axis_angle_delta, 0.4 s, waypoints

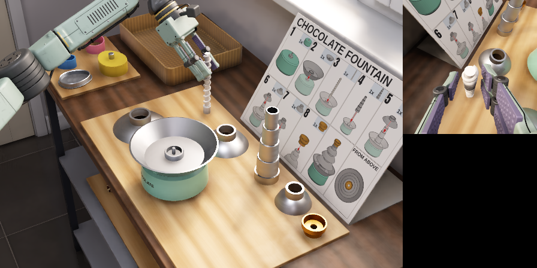R 926 -25 1005, 18 -68 -71, -97 -26 0, 37. Base. Camera 95 -932 1767, 52 58 -62, 74 -67 0

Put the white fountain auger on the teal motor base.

position: 0.1 -0.3 -0.3; gripper: 1.4
